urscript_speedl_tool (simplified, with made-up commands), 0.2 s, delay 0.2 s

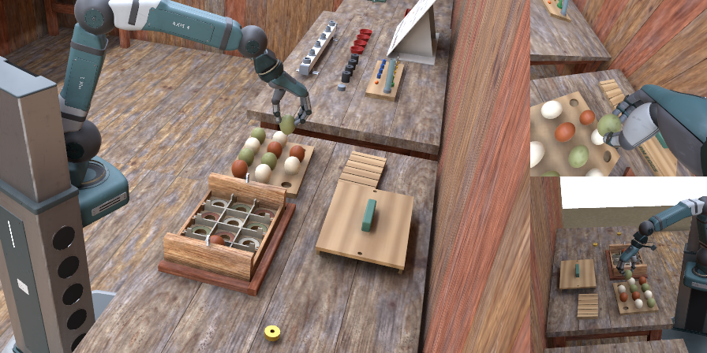R 102 693 1372, -3 100 0, 100 3 7, 32, tips 15 22 125, 22 71 126, 4 67 126. Base. Camera 858, 3 54 84, 100 -6 0

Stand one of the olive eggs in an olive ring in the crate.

speedl(in_tool([-0.211, -0.104, 0.007, 0.01, 0.03, 0.43]), a=5)
rq_move(208)
set_thumb([0.000, 0.000, 0.000])
set_index([0.000, 0.000, 0.000])
set_middle([0.000, 0.000, 0.000])
set_base([0.000, 0.000, 0.00])
